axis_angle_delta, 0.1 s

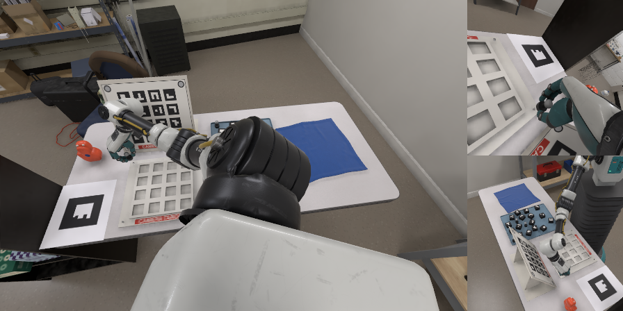R 546 -359 68, -1 0 -100, 60 80 0, 17, tips 15 30 124, 24 63 125, 6 62 125, -10 43 56, -22 42 51. Base. Head -75 57. Camera 14 -73 724, 13 -52 -84, -97 -26 1

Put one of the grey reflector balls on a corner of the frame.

position: 0.2 -0.1 -2.4; rotation: -0.19 -0.96 -0.22 0.5; gripper: 0.3; thumb: 0.1 1.1 -0.3; index: -0.1 -0.4 -0.1; middle: 0.1 -0.5 -0.2; ring: 0.0 0.0 0.0; little: 0.0 0.0 0.0
head: 0.1 0.0
